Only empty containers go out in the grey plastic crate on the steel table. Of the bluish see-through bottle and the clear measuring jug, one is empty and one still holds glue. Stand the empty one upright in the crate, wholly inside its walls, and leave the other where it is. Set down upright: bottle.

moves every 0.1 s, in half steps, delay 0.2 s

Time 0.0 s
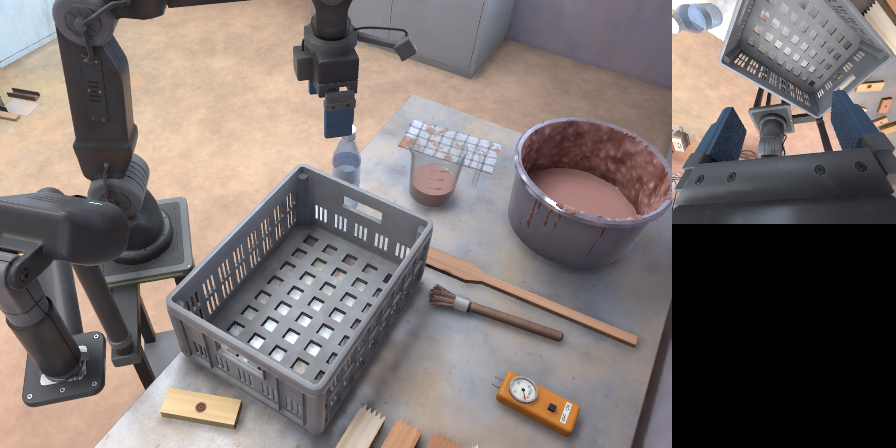C548 R502634420500600500523500403094

hold
R503508517
R507518541500500500493
R509530567
R513540584500500500494
R516544592
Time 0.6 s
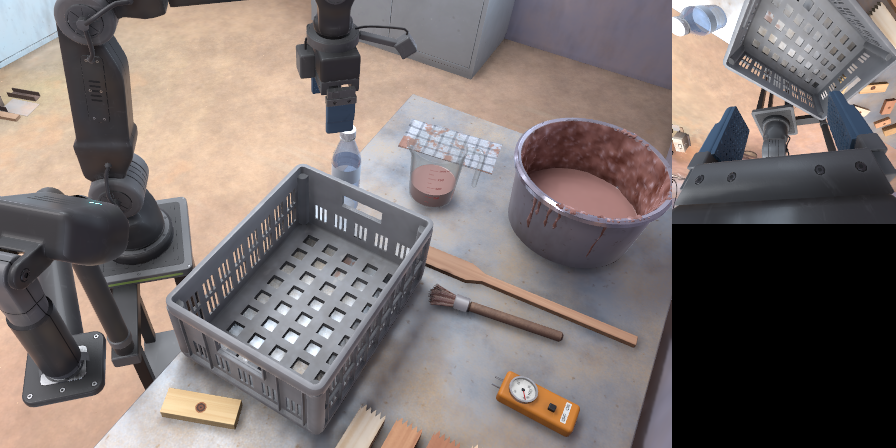C548 R503638428500600500523500403087

R515546595500500500493
R515548595
R516550592502500499493
R514552590
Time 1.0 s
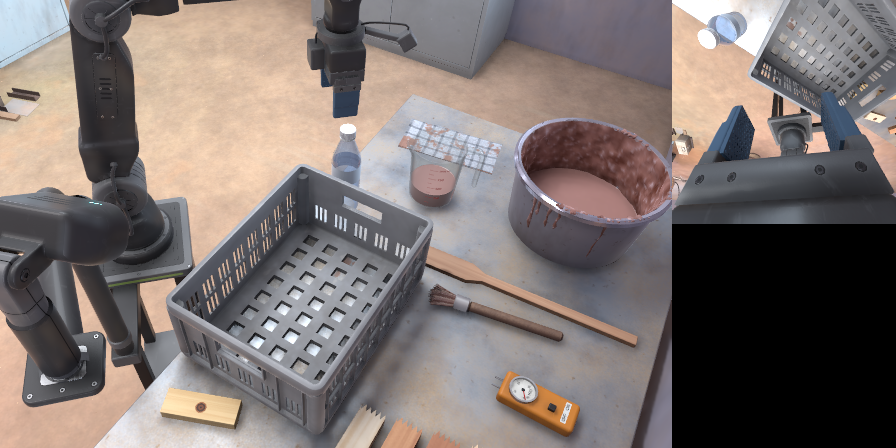C548 R506648448500600499523499403074

R514558586502500499495
R514564581
R513570577
R510572565
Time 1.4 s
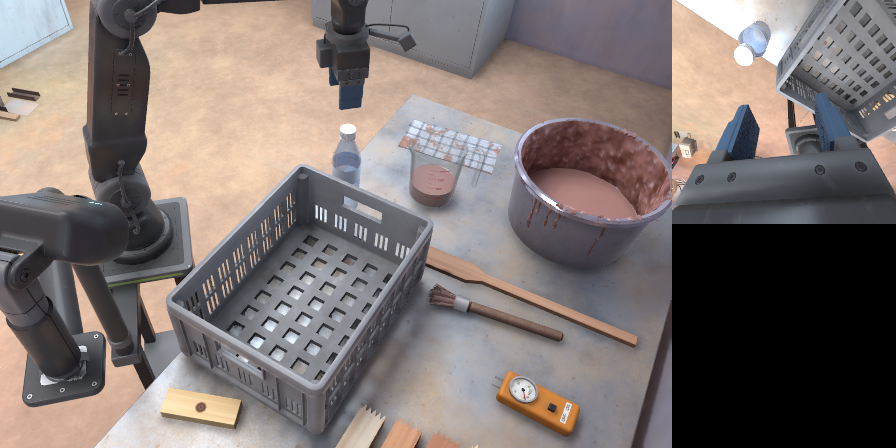C548 R509660467500600500523500403062

R508570550
R505560530
R502550515
R502532506
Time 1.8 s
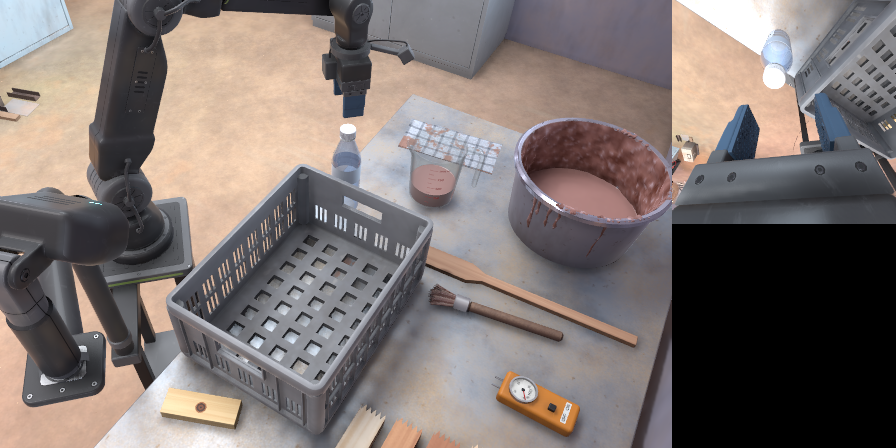C548 R511675478500600500523500403062

R499514503
hold
hold
R500504500
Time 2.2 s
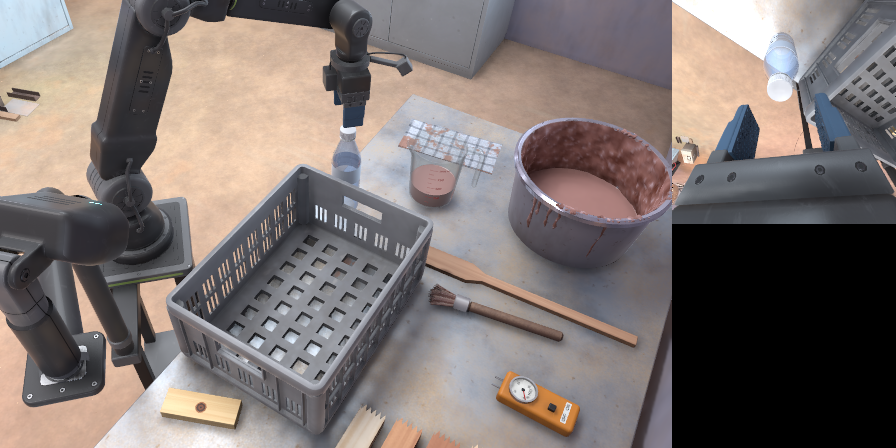C548 R511679479501600500523500403062

R500526504
R501550509501500502495
R500560507
R499554503500500500494
R500538500
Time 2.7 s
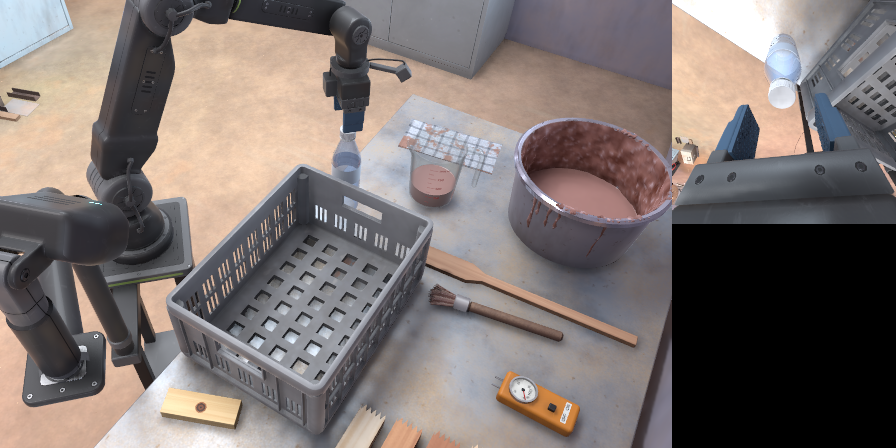C548 R511686480500600501523501403062

R502524499500500500460
R500512500500500500460
R500506500500500500460
R500500500500500500462
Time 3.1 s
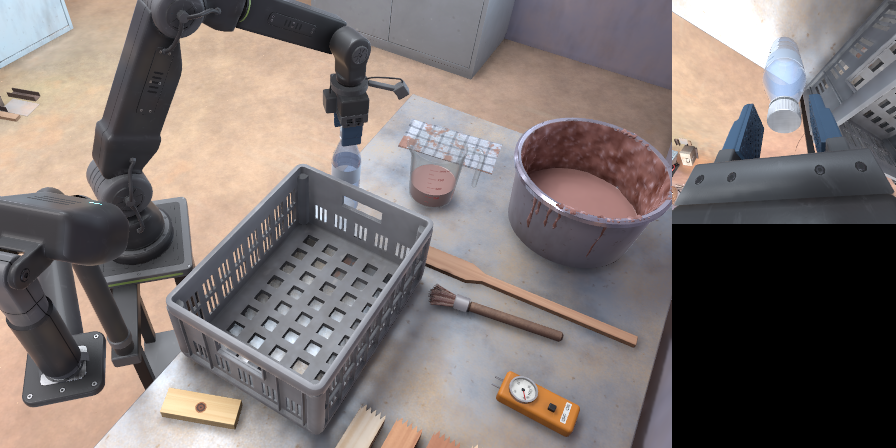C548 R511693480500600500523500403042

hold
R500500500
hold
R500496500
R500478500
R500454500
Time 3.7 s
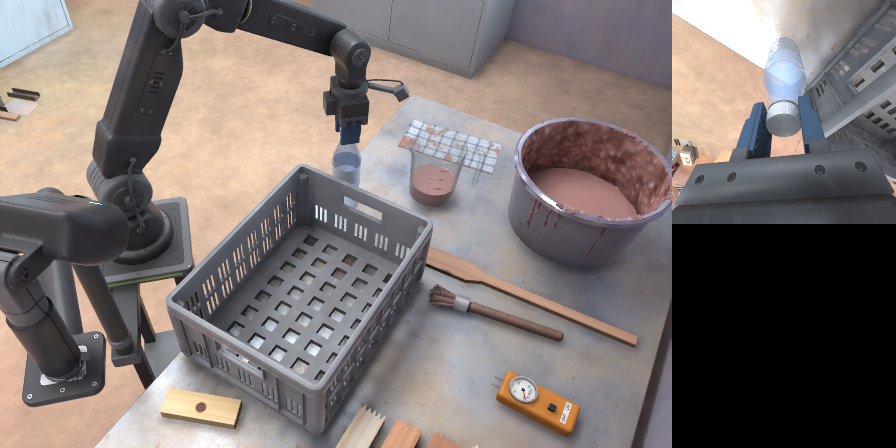C548 R511694480500600500523500403031

R500424500
R500402500
R500392500
R501392497
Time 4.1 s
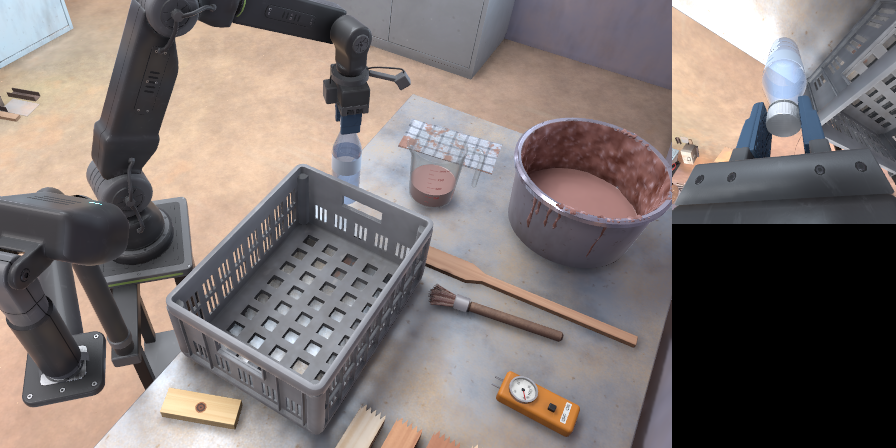C548 R511681480500600500523500403031

R498394485
R493398471
R487412449
R481428429
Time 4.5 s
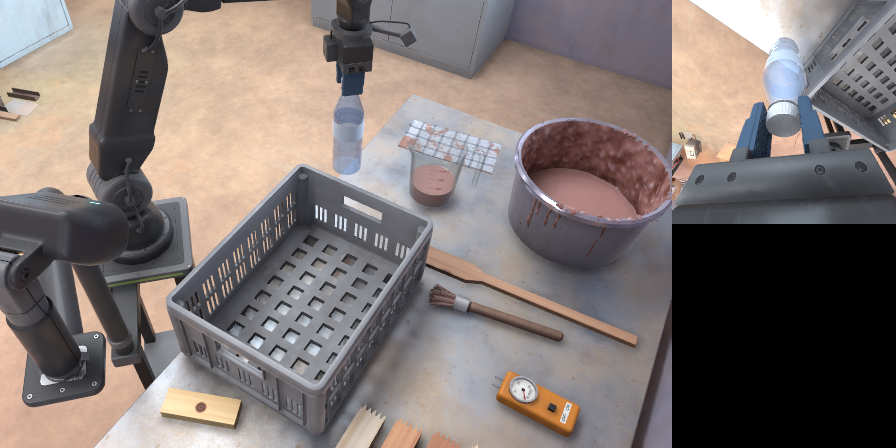C548 R511658478500600500523500403031

R478448412
R476466402
R474480396
R471490395
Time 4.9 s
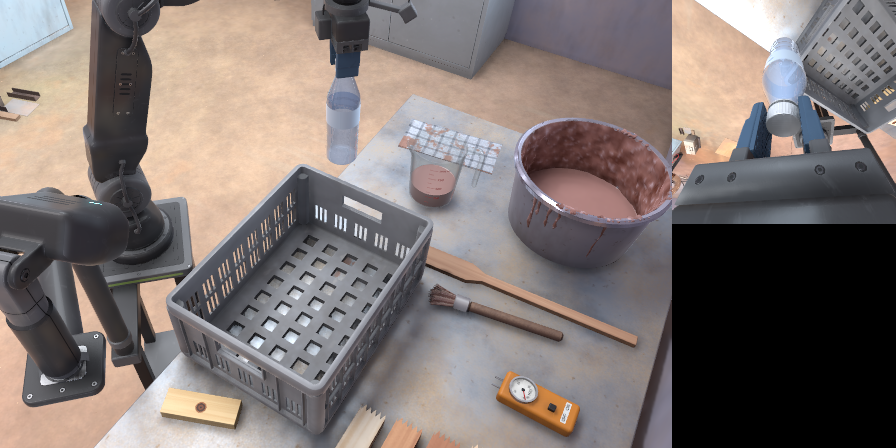C548 R507644462500600501523501403031

R473498394
R473502394
R473504394
R474506396
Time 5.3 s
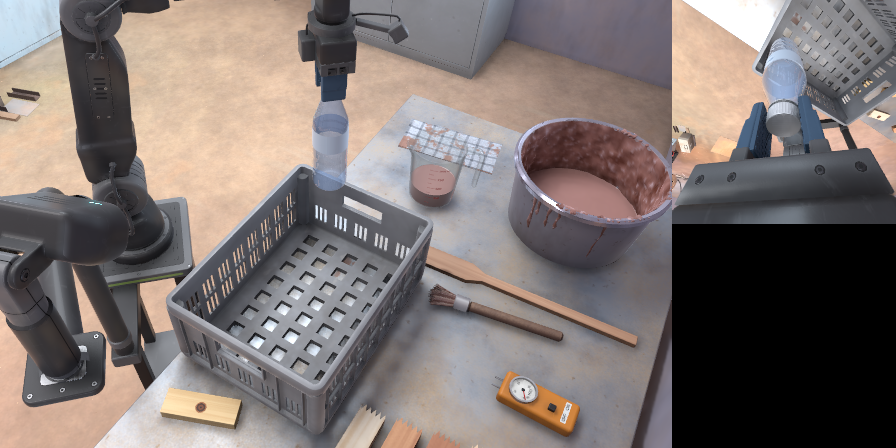C548 R501642439500600501523501403031

R475518397
R476532402
R479550418
R486562440
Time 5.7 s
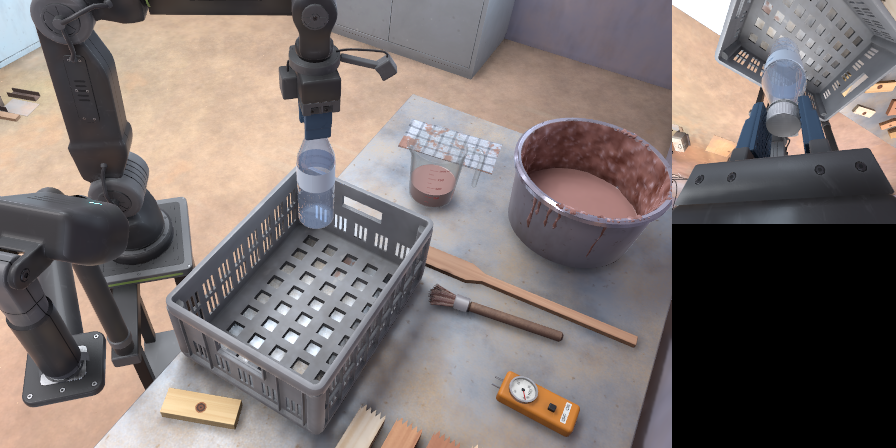C548 R495645418500600501523501403031

R492562465
R497554483
R500532496
R500512500
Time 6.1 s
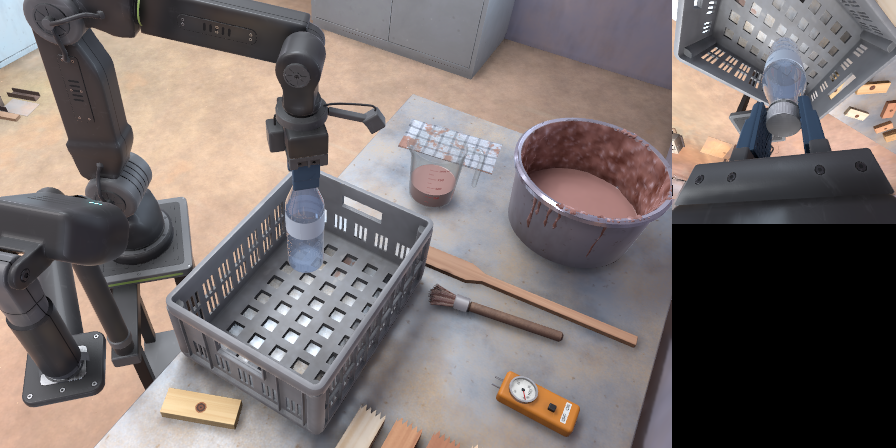C548 R492657407500600501523501403031

hold
R500500500
R500504500
R500528500
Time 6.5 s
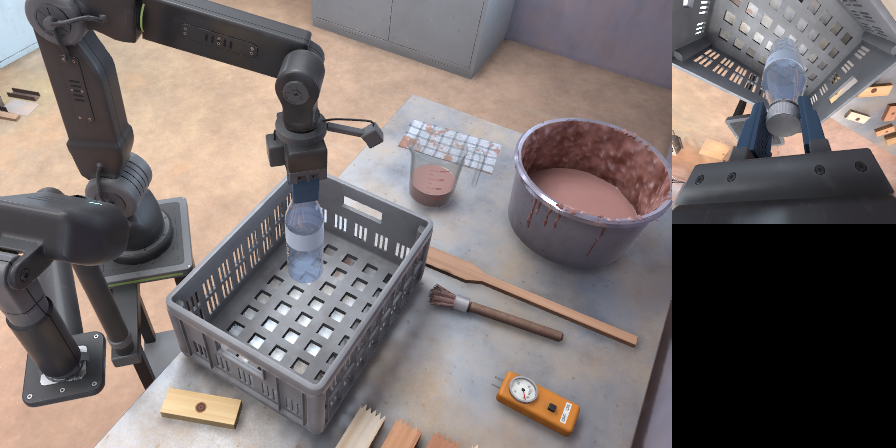C548 R492660406500600500523500403031

R500556500
R500582500
R500594500
R500588500
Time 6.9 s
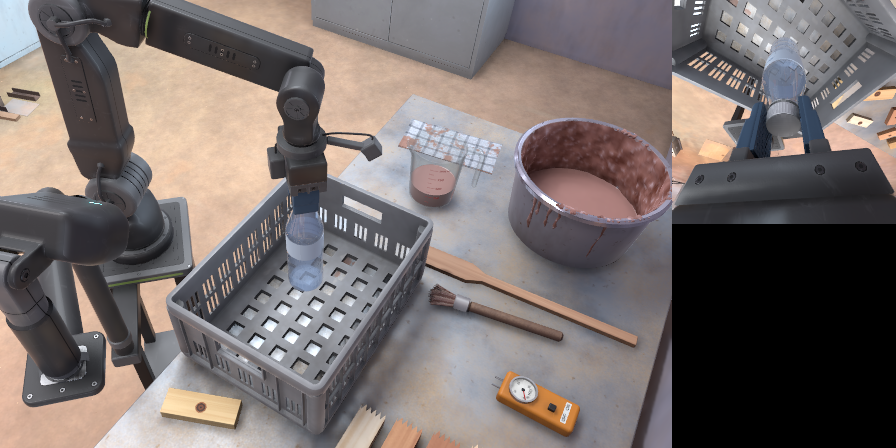C548 R492671406500600500523500403031

R500574500
R500556500
R500540500
R500524500
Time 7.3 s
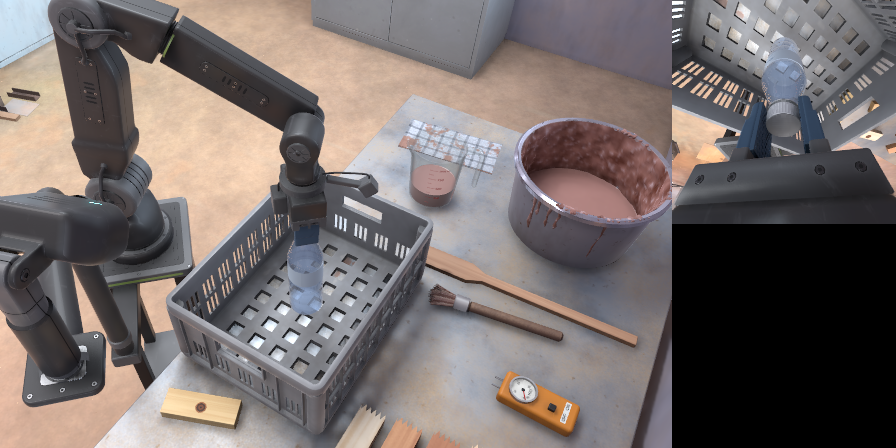C548 R492687406500600500523500403031

R500514500
hold
hold
R500502500500500500516
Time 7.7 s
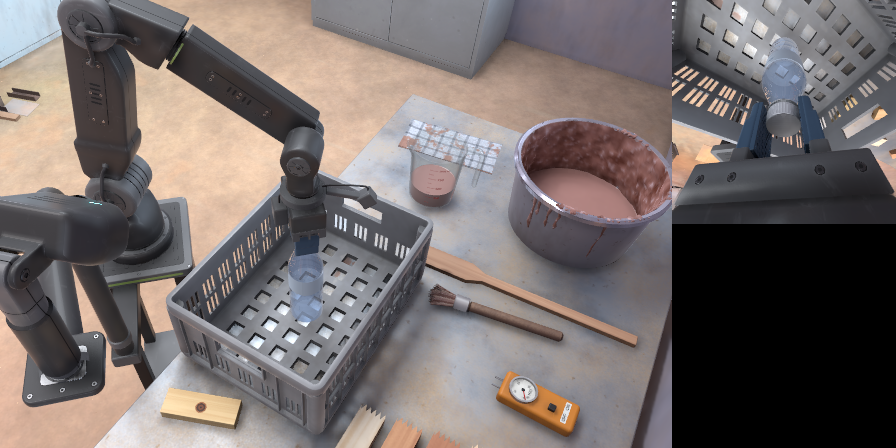C548 R492691406500600500523500403031

hold
hold
hold
hold
hold
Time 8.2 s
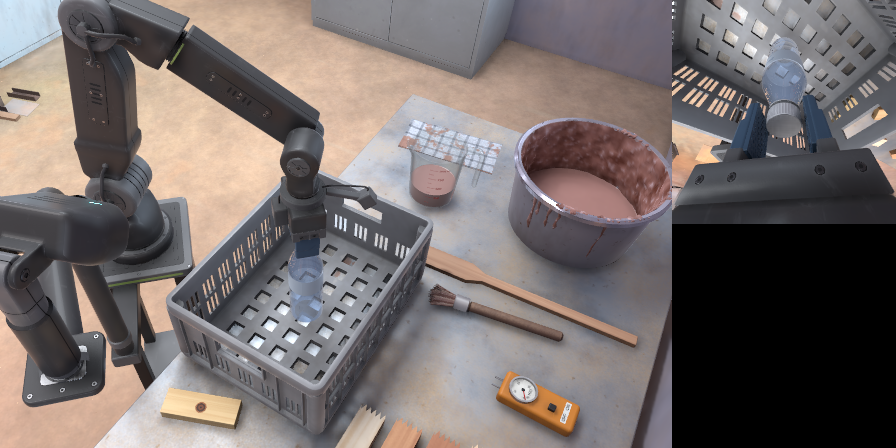C548 R492691406500600500523500403047

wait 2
R500472500500500500525
R500442500500500500540
R500414500500500500540
R500400500500500500540
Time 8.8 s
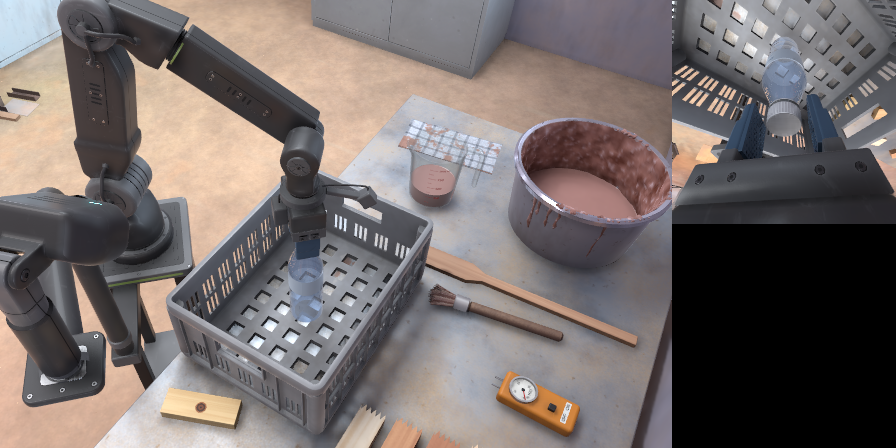C548 R492687406500600500523500403047

R500400500500500500540
R500416500500500500532
R500450500
hold
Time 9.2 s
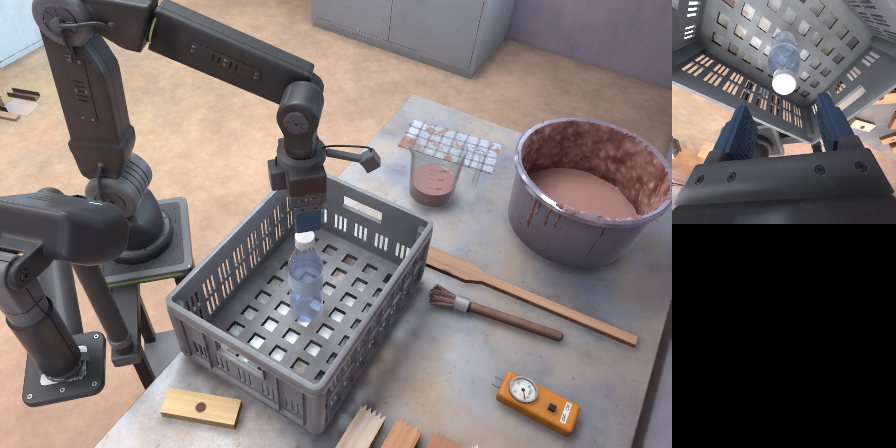C548 R492667406500600500523500403075

hold
hold
R500500500
hold
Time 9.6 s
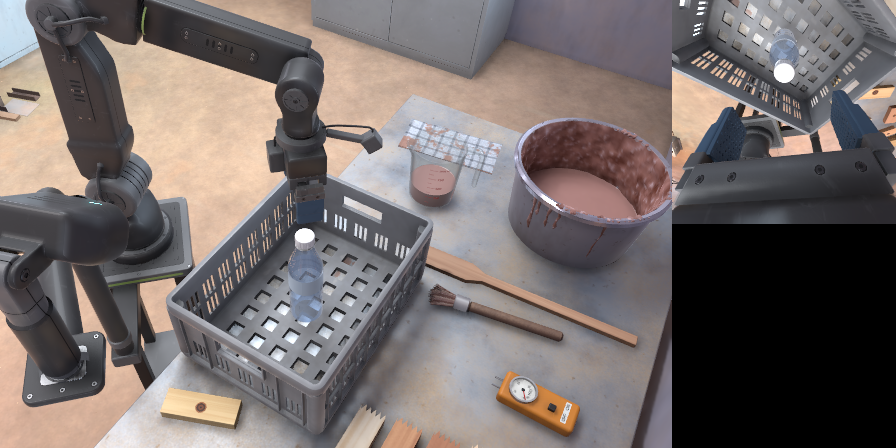C548 R492663406500600500523500403093

hold
hold
hold
hold
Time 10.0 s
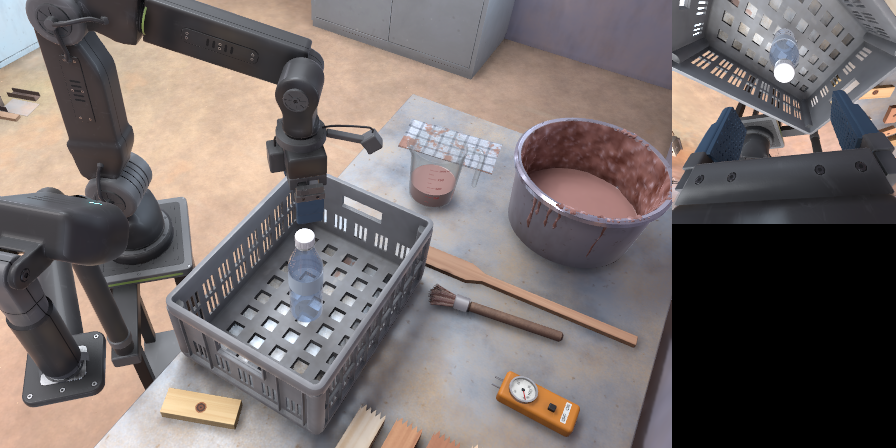C548 R492663406500600500523500403093

hold
hold
hold
hold
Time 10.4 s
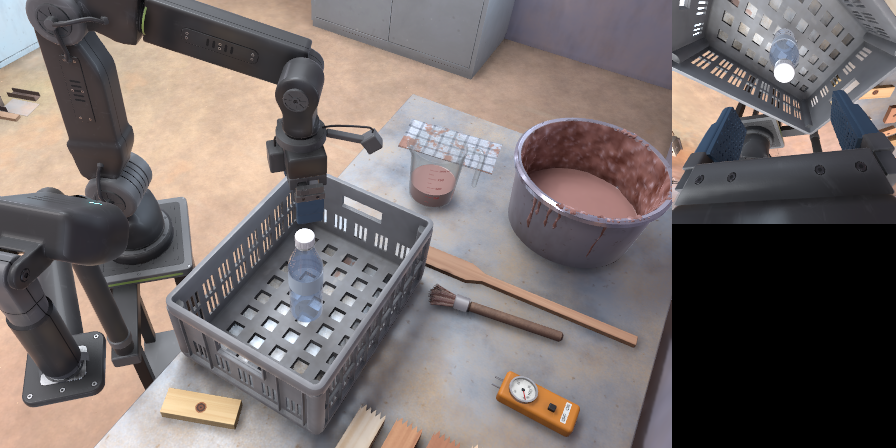C548 R492663406500600500523500403093

done
